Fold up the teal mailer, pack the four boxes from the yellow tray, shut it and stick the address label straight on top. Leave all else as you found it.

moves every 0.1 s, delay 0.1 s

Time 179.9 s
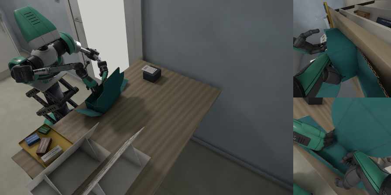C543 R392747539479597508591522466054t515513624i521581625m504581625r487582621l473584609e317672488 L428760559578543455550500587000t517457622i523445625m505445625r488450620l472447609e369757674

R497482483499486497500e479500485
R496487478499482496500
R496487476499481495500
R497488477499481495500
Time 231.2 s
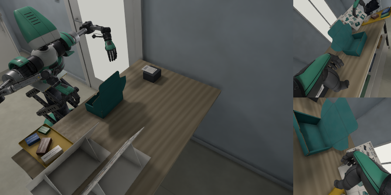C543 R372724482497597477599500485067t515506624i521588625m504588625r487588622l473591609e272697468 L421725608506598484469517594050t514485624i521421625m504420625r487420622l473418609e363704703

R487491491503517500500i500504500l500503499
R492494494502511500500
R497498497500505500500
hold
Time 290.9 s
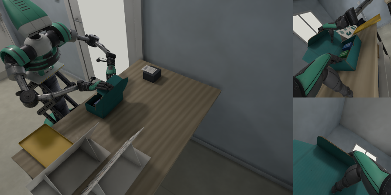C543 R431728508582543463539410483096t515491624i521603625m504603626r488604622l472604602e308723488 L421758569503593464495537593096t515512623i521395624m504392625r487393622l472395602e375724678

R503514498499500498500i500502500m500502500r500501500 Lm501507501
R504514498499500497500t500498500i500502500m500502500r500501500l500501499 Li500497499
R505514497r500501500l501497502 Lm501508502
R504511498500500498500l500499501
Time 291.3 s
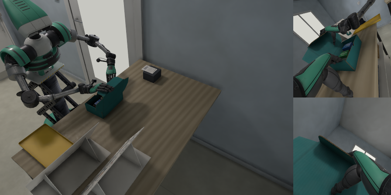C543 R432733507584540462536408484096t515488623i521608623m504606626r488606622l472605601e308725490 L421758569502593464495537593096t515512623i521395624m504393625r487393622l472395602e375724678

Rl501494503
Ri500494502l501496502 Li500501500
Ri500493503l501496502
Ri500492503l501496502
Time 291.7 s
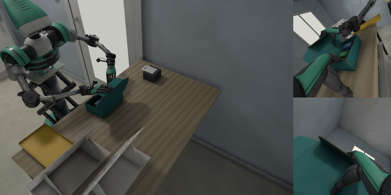C543 R433733507584538462535408484096t515488623i521610622m504606626r488607622l473602603e308726491 L421757569503593463495537593096t515512623i521396625m504393625r487393622l472395602e375724678

Ri499492503l501495503 Lm501509502
Ri499491503l501494503 Li500498499
Ri499490503l501493503 Li500497499
hold
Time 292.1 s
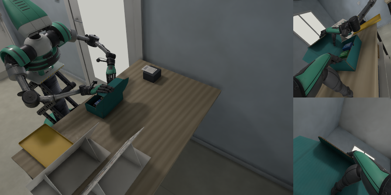C543 R433733507584538462535407485096t515488623i521607624m504606626r488607622l473599605e308725491 L421757569503593463495537593096t515512623i521395625m504393625r487393622l472395602e375724678

Ri500491503l501494503 Li500497499
hold
Li500499500m501509501
Rl501495502 Li500501500
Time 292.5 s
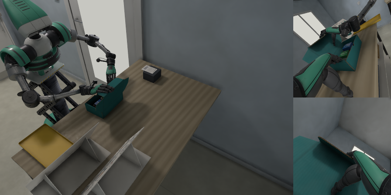C543 R433733507584538462535407485096t515488623i521607624m504606626r488607622l473599605e308725491 L421757569503593463495537593096t515512623i521393624m504393625r487393622l472395602e375724678

R501507499l500498500
R498496501i499491502l500499500e499495496 Lm502509501
R496483503t500502501i499489503m500498500r500497500l500496501e498491492
R494476502501500502500
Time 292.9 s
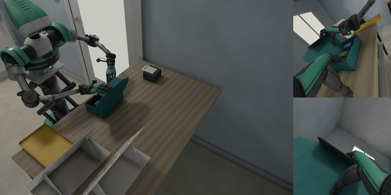C543 R431728508584539462536408484096t515489623i521597626m504605626r488605622l474593608e308724489 L421758568503593463495537593096t515512623i521394624m504393625r487393622l472395602e375724678

R493475500501500502500t500504502i500499501l499497501 L499505501t500498501i500502501m501512502r500503500l500502501
R493477499502500502500i500503499m500501500r500497500l498508497 L500500502
R492479497502500502500t500509502i501500500m500499500r500496500l498509497 L501493504t500496501i500505501m500510501r500502500
R487481489501500502500t500519503i500493501m500496500 L503487506t500494501i500505501m500503500r500503500l500502501
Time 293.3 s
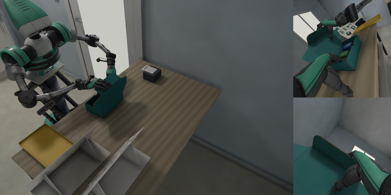C543 R428720508583542463538409482092t515494625i521598626m504605626r488602622l473597606e306720486 L421756569502593465495536593096t515510624i521397625m505400626r487396622l472397603e375723678

R481484479501500502500t501532503i500486502m500491501e479486482 L506484507t500489502i500506501m499499500r500504500l500503502
R474490466t500494498i500504498m500500499e468485478 L514483513t500498500i500501500m499499500
R470495457t500485497i500509498m500501499r500499500e460485478 L525484521
R469503455503498502500t499489499i500506499m500500499e455485480 L536488529
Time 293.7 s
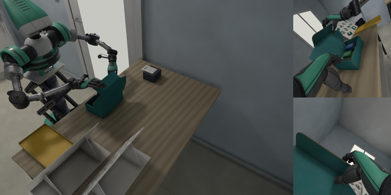C543 R419716495582544463540410481082t515502626i521596626m504601625r488600622l472599605e293715478 L427750574502594466495534594088t515504625i521401625m504400626r488400622l472400605e376720679

R472507459506496505500t500494498i500502499m500498500l500503499e456483483 L541490531500500501500i500501500m500501500r500501500
R480511470510494507500t500499500r500499500l500499501e465484488 L537492526501497505500i500501500
R488513482513493508500t500506500i500497500m500498500r500498500 L529493517502493510500t500499500i500501500m500501500r500502500l500501501
R493513491516492507500t500499500i500499500m500499500 L517494506502490514500t500496501i500501501
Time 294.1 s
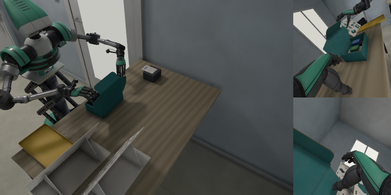C543 R410720484580555476549417474084t515499625i521597625m504599625r488599622l472599605e279709473 L442746585496594466489533594089t515505624i521402625m504401626r488401622l472401605e379718676

R495513495517492507500t500506501i500496501m500497501r500498500l500498501 L507496497501489516500t500498500i500501500
R496511497518493506500t500496499i500501500m500499500 L502496491500488516500t500497501r500501500
R497510498518494505500t500505500i500497500m500497500r500498500l500498501 L501495489499488516500t500492501i500504500m500502500r500502500l500501501
R498509498518495504500t500495498i500501499m500499499l500499500 L501494489498489516500t500501500i500499500m500499500
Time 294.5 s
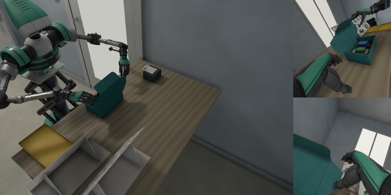C543 R408726483577564499558430460079t515501625i521594626m504597625r488597622l472597606e274706472 L443744582480592465467527590083t515500625i521404626m504402626r488403622l472402606e382717672

R499508498519495504500t500500499i500500499m500499500r500498500l500499501 L501494488497489516500t500494501i500503501m500501500e504497495
R499507497519496503500t500509500i500495500m500496500 L501494488497488515500t500504499i500500499
R498506497519497502500t499500500i500499500m500498500r500498500 L502494488496488515500t500499500i500501500m500501500r500501500l500499500
R498506497520498501500t500497500 L502493487494488515500t500489500i500505501m500504500
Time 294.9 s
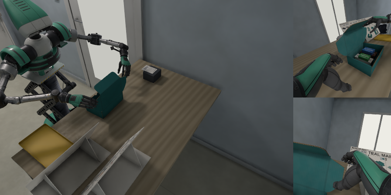C543 R407729483574564521563445446071t515506625i521591626m504593625r488595622l473596607e273705471 L443742577467584457448521582081t515500625i521405626m504402626r488404622l472404607e383717670

R499505497520498500500t500495499i500502500m500499500l500499501 L503493486493488514500t500501499i500501500r500502500l500501500
R500504496520499499500 L504493486493488514500t500498500i500503500m500501500
R501503496519500498500t500501500i500499500r500499500l500501500 L505493486493487513500t500506499i500496499m500501500l500498499
R501503495519500498500m500499500l500499500 L506493486492487513500t500501500i500498500r500501500l500500501
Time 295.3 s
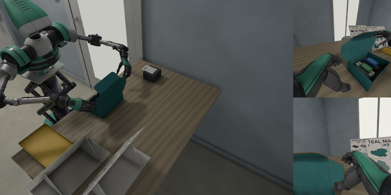C543 R407730482575553541563463432076t515501624i521592625m504593625r488593622l473595607e272706472 L445738570459570441428515568076t515497625i521406626m504405626r488405622l472403606e383718668

R501503495520501498500t500502500i500498500m500499500r500498500 L506492486491487512500t500495500i500501500m500502500r500502500
R501501494520502497500t500505500m500499500l500498501 L506492486490487512500t500501500i500499500m500500499l500501501
R502501493519502496500t500501500m500498500 L507492486490487511500t500494500i500503500m500502500l500502501
R502501492518503495500i500499500r500499500l500498501 L508492486489487510500t500503499i500499499
